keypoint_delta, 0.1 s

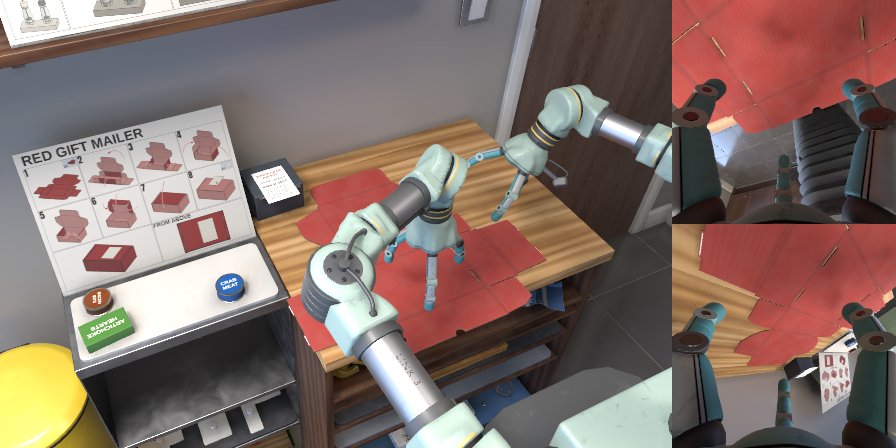R 323 856 987, -52 85 -7, -75 -49 -44, 139, tips 0 -78 147, 67 39 147, -67 39 147. L 163 864 769, 0 100 -1, 88 1 48, 138, tips 0 77 147, 67 -39 147, -67 -39 147. Base. Camera 981, -1 69 72, 100 1 0

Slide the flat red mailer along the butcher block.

R498506503487491491515510508t500510499i490495499m510495499 L479503514461504510543493464t500490500i491505500m509505500 B500500500
